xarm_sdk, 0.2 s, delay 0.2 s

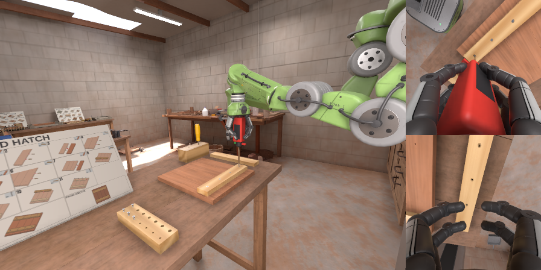R 597 -245 109, 0 0 -100, 0 -100 0, 24, tips 18 -20 130, 18 20 131, -18 20 131, -18 -20 131. L 518 -66 180, 0 -3 -100, 85 52 -2, 18, tips 21 16 144, 18 -18 145, -18 -17 145, -18 18 145. Base. Camera 288 699 364, 46 -86 -21, -89 -46 -6
right.set_servo_cartesian([597.5, -244.6, 108.9, -179.9, -0.2, 0.3])
right.set_gripper_position(161)
right.move_thumb(18.4, -19.9, 130.4)
right.move_index(18.4, 19.9, 130.7)
right.move_middle(-18.4, 20.1, 131.0)
right.move_ring(-18.4, -20.0, 130.6)
left.set_servo_cartesian([518.1, -66.1, 179.9, -178.9, 1.4, 121.4])
left.set_gripper_position(120)
left.move_thumb(20.9, 15.7, 144.1)
left.move_index(18.4, -18.1, 144.9)
left.move_middle(-18.4, -16.5, 144.8)
left.move_ring(-18.4, 17.5, 144.5)
base.move(0.0, 0.0, 0.0)

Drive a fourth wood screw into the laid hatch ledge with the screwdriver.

right.set_servo_cartesian([598.9, -244.6, 108.0, -179.9, -0.2, 0.3])
right.set_gripper_position(163)
right.move_thumb(18.4, -19.8, 130.9)
right.move_index(18.4, 20.5, 130.8)
right.move_middle(-18.4, 20.2, 130.9)
right.move_ring(-18.4, -19.7, 130.5)
left.set_servo_cartesian([517.3, -64.3, 167.0, -178.3, 0.4, 121.3])
left.set_gripper_position(20)
left.move_thumb(18.5, -13.9, 128.3)
left.move_index(18.4, 26.1, 116.1)
left.move_middle(-18.4, 26.5, 116.8)
left.move_ring(-19.4, -24.4, 117.8)
base.move(-0.1, 0.0, 0.0)
